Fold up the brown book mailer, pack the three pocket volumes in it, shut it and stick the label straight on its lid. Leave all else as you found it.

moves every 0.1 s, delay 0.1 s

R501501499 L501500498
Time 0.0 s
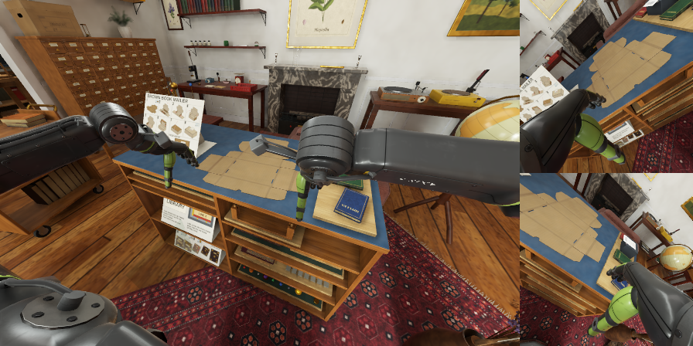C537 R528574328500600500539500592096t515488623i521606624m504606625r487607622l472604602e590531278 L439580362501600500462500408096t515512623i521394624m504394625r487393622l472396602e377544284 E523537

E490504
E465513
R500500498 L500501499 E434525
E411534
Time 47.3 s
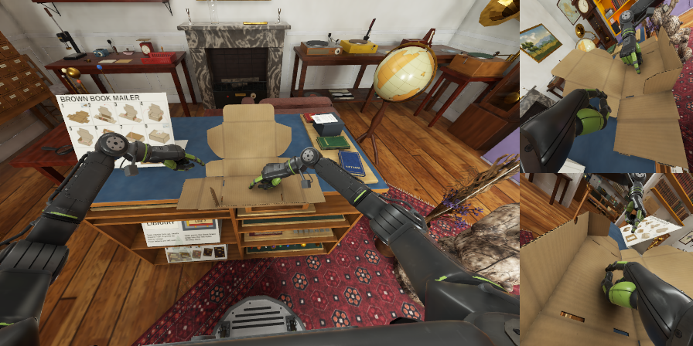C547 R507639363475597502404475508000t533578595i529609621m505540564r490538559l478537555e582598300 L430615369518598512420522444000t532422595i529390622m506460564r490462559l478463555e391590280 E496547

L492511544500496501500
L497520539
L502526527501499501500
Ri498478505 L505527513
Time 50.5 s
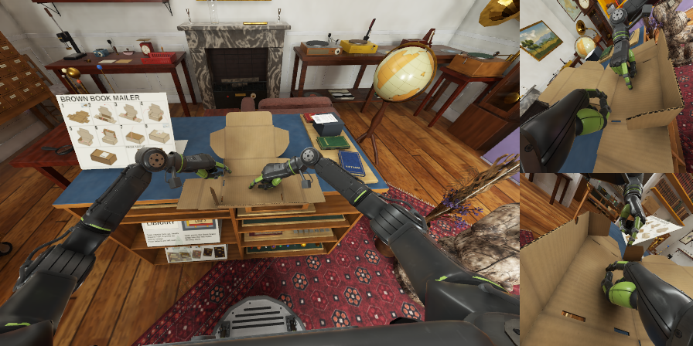C547 R507639362475597502404475508000t533578595i528610621m505540564r490538559l478537555e582598300 L460621358518597514423523441000t532422595i528390622m506460564r490462559l478463555e396600275 E496547

L528496485501497497500
L513499493
hold
hold
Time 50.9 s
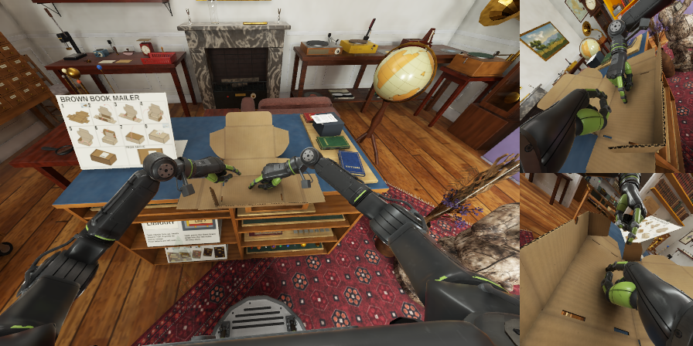C547 R507639363475597502404475508000t533578595i529610621m505540564r490538559l478537555e581598300 L467619354520597516425526439000t532422595i528390622m506460564r490462559l478463555e397602274 E496547

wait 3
L501501500
hold
hold
R504513501 L501501500
R504513506
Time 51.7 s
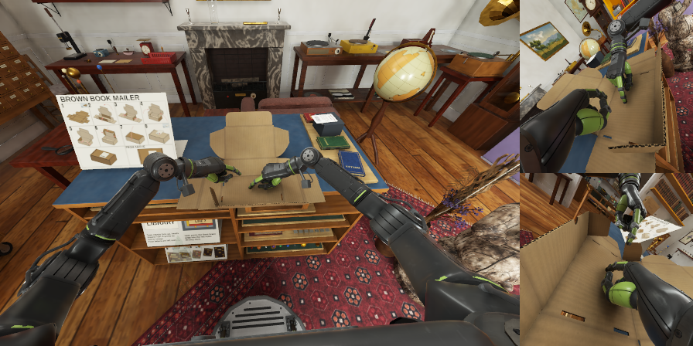C547 R507639363475597502404475508000t533578595i530610621m505540564r490538559l478537555e581598300 L467619354520597516425526439000t532422595i528390622m506460564r490462559l478463555e397602274 E496547

R504513508i497477505
R504513509i496478505
R504513507
hold
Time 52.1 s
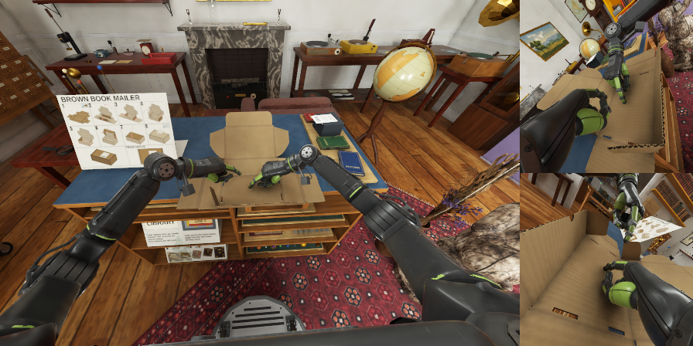C547 R506639366474597501404474506000t533578595i535608622m505540564r490538559l478537555e578597303 L467619355520597516425526439000t532422595i528390622m506460564r490462559l478463555e397603275 E496547

Ri492479504
Ri491479504
Ri490480504
R503508502
R502503502i490479505
R500498501i491482504
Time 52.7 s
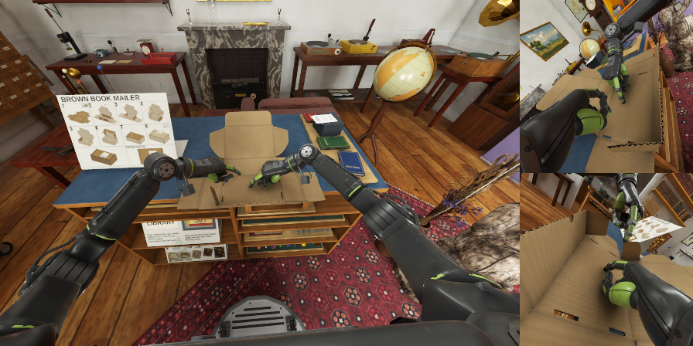C547 R506638366475597501403475506000t533578595i531605622m505540564r490538559l478537555e577596303 L467619355520597516425526439000t532422595i528390622m506460564r490462559l478463555e397602275 E496547

R500493500i492485503 L503503500500499501500
R501477500i494490502 L513512501497494505500
R503459500i497497501e511479509 L524522502493490508500
R509450501500502499500i503512498e515475508 L521530502494491506500
